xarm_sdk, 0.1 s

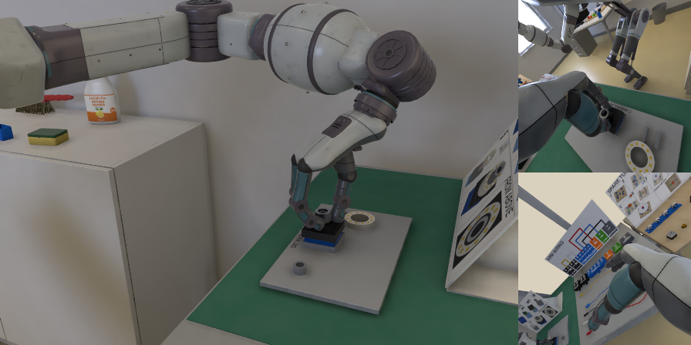R 701 -41 281, -9 93 -36, 93 -5 -36, 119, tips 21 -14 152, 30 130 154, 6 130 155. L 479 631 64, -1 1 -100, 28 96 1, 19, tips 16 -37 153, 33 -77 155, 9 -74 154. Camera 943 123 406, -72 59 -37, 64 76 -4
right.set_servo_cartesian([701.1, -40.9, 281.3, -134.4, -59.3, 45.7])
right.set_gripper_position(850)
right.move_thumb(21.3, -13.6, 151.9)
right.move_index(30.0, 129.6, 153.6)
right.move_middle(5.7, 130.2, 154.5)
left.set_servo_cartesian([479.0, 630.8, 63.6, 179.5, -0.7, 164.0])
left.set_gripper_position(133)
left.move_thumb(15.8, -36.7, 153.0)
left.move_index(33.1, -76.9, 155.4)
left.move_middle(9.0, -74.4, 154.1)

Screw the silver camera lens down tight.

right.set_servo_cartesian([700.6, -41.2, 281.5, -134.5, -59.3, 45.7])
left.set_servo_cartesian([479.3, 631.3, 64.5, 179.6, -0.1, 189.7])
left.set_gripper_position(219)
left.move_thumb(19.8, -31.5, 153.0)
left.move_index(33.2, -82.5, 154.8)
left.move_middle(9.0, -81.8, 154.1)
